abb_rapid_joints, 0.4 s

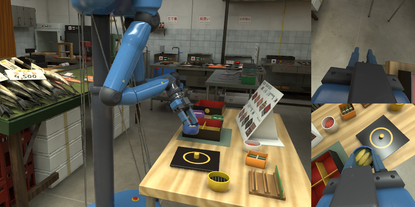R joints -26 -36 137 -42 -92 76, 287 -280 946, 38 -55 -74, -82 -58 1, 50. L joints 30 1 98 -25 -59 35, 471 535 900, 36 62 -69, 87 -50 0, 27. Torso joints 741. Base. Camera -138 -1411 1345, 21 94 -25, 98 -21 2
T_ROB_R: MoveAbsJ [-26.0,-36.2,136.6,-41.5,-91.9,76.0], vmax, fine, tool0;
T_ROB_R: g_MoveTo 49.8;
T_ROB_L: MoveAbsJ [30.0,0.5,98.4,-24.8,-59.5,35.3], vmax, fine, tool0;
T_ROB_L: g_MoveTo 26.5;
Set_torso [741.2];
Set_base [0.0,0.0,0.0];

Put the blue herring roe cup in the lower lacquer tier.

T_ROB_R: MoveAbsJ [-39.3,-34.5,136.6,-40.7,-90.7,72.0], vmax, fine, tool0;
T_ROB_R: g_MoveTo 51.6;
T_ROB_L: MoveAbsJ [30.1,0.5,98.3,-24.7,-59.4,35.2], vmax, fine, tool0;
Set_base [0.1,0.1,0.0];
